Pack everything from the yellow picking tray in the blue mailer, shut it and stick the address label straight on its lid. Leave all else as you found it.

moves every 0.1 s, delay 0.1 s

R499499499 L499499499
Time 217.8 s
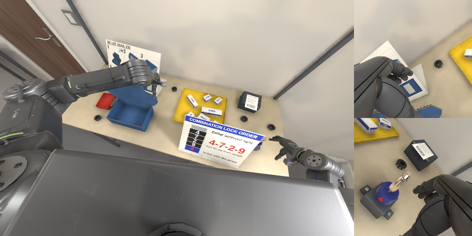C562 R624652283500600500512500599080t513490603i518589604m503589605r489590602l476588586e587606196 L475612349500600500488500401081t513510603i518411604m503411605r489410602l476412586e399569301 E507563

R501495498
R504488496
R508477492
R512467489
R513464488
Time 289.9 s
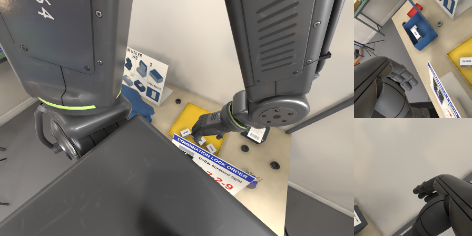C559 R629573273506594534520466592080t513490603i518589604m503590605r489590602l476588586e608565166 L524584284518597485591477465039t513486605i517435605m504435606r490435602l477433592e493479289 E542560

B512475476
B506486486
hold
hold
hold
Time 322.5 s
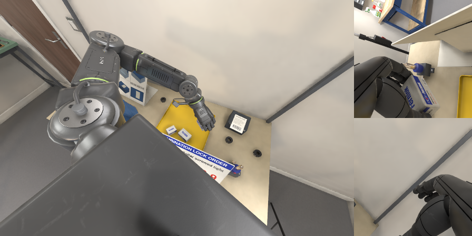C560 R630574272507594533520466592080t513490603i518589604m503590605r489590602l476588586e608566168 L530618314529594516460497592050t513493605i518431605m503430606r489430602l477435592e441554345 E542560

L500447508503508497500
L500462506502506498500e497485499
L499478503
hold
Lt501481498r501503499
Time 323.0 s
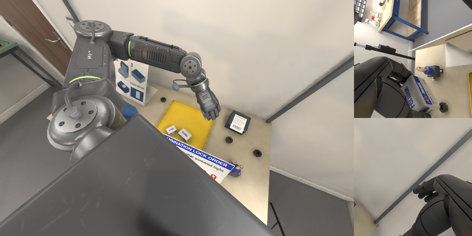C560 R630574272507594533520466592080t513490603i518589604m503590605r489590602l476588586e608566168 L531603317533593516467495594050t513493605i518431605m503430606r489430602l477435592e439549345 E542560

hold
hold
B499503502
B495511510
B489522520
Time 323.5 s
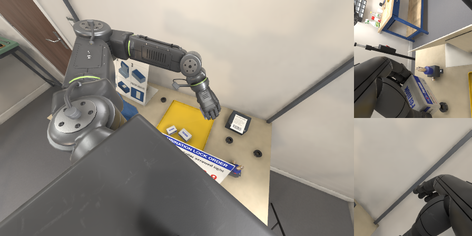C559 R629574272506594534520466592080t513490603i518589604m503590605r489590602l476588586e606566168 L530603317532593516467495594050t513493605i518431605m503431606r490431602l477435592e437549346 E542560

B483533530
B478542538
B474549544
B472553548
B471555549
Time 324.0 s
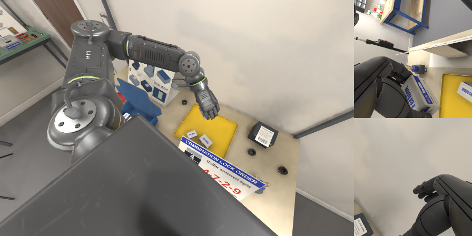C560 R629573272507594533520466592080t513490603i518589604m503590605r489590602l476588586e608565167 L530603317533593516467495594050t513493605i518431605m503431606r490431602l477435592e439549344 E542560

B471553548
L502499498 B473550545
B477544540
B482536533
B487526524
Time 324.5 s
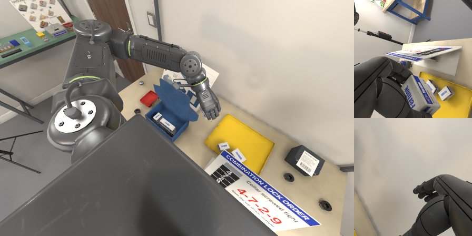C560 R630573272507594533520466592080t513490603i518589604m503590605r489590602l476588586e610566167 L531603317533593516467496594050t513493605i518431605m503431606r490431602l477435592e441549344 E542560

B492514513
hold
hold
hold
hold
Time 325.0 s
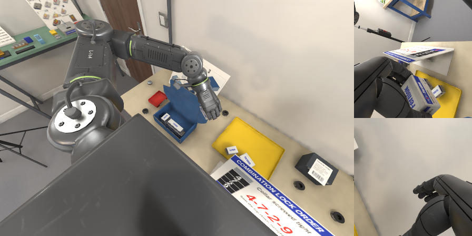C559 R630574273506594533520466592080t513490603i518589604m503590605r489590602l476588586e607566169 L531603317532593516467495594050t513493605i518431605m503431606r490431602l477435592e438549346 E542560

hold
hold
hold
hold
hold
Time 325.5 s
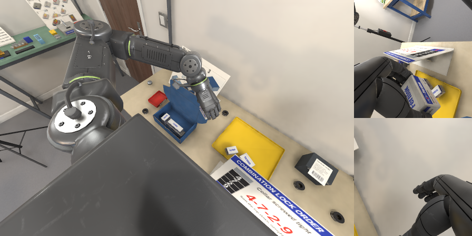C560 R630573272507594533520466592080t513490603i518589604m503590605r489590602l476588586e608566168 L531603317533593516467495594050t513493605i518431605m503431606r490431602l477435592e440549345 E542560

hold
hold
hold
L492507502499498500500
L487518504499495501500
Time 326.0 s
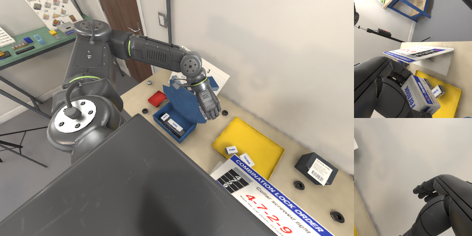C560 R630573272507594533520466592080t513490603i518589604m503590605r489590602l476588586e608566168 L530603317533593516467495594050t513493605i518431605m503431606r490431602l477435592e439549345 E542560

L480533507498492502500
L475543510497490503500
L472549512497488503500
L471552514497488503500
L474553517497487503500
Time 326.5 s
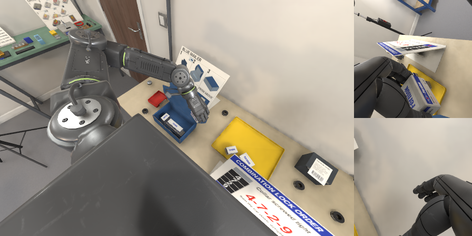C560 R630573272507594533520466592080t513490603i518589604m503590605r489590602l476588586e608566168 L521621322527595516454498589050t513493605i518431605m503431606r490431602l477435592e431555341 E542560

L477553519497487503500
L481553522497487503500e500510499
L483552524497488503500
L487551527497488503500
L489550528498488503500
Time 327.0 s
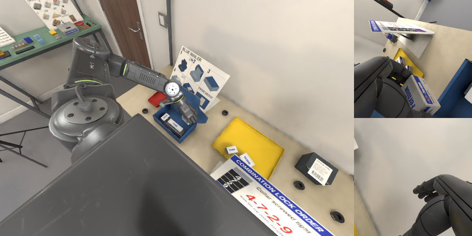C560 R630573272507594533520466592080t513490603i518589604m503590605r489590602l476588586e608566168 L513646333519597515437500577050t513493605i518431605m503431606r490431602l477435592e430560340 E542560

L492543525498489503500
L494534521499492502500
L497520513499495501500
hold
hold
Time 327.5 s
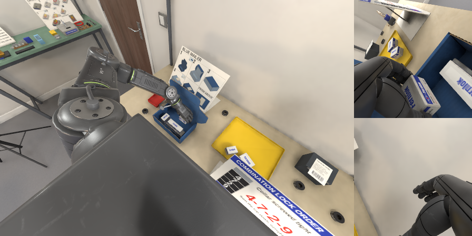C560 R630573272507594533520466592080t513490603i518589604m503590605r489590602l476588586e608566168 L511657340515598514430500571050t513493605i518431605m503431606r490431602l477435592e434567340 E542560

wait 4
L500499499
hold
L500499499
hold
hold
L500505500
L500512499
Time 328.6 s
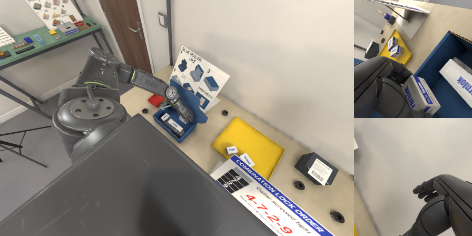C560 R630573272507594533520466592080t513490603i518589604m503590605r489590602l476588586e608566168 L511657340515598515430500571050t513493605i518431605m503431606r490431602l477435592e435567341 E542560

L500523499
L499531499
L500536499
L499536499
L499531499e514520497
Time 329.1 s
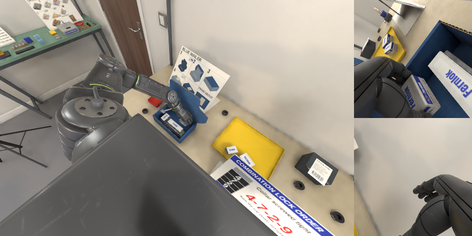C560 R630573272507594533520466592080t513490603i518589604m503590605r489590602l476588586e608566168 L511671340515598514430500571050t513493605i518431605m503431606r490431602l477435592e439575339 E542560

L499524499e512515497
L499516499e509511498
L499511499
hold
hold
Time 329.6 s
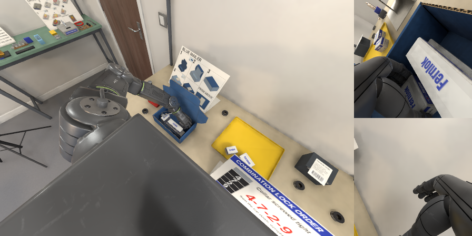C560 R630573272507594533520466592080t513490603i518589604m503590605r489590602l476588586e608566168 L511678340515598515430500571050t513493605i518431605m503431606r490431602l477435592e442580338 E542560

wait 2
Lt499490499i500505500m500504499r500501500
Lt500499500i500501500m500501500r500501500
Lt500501500i500499500m500499500r500499500l500499500
Lt500501500i500498500m500498500r500498500l500498500
Lt500501500i500497500m500497500r500497500l500497500
Lt500502500i500497500m500497500r500497500l500496500
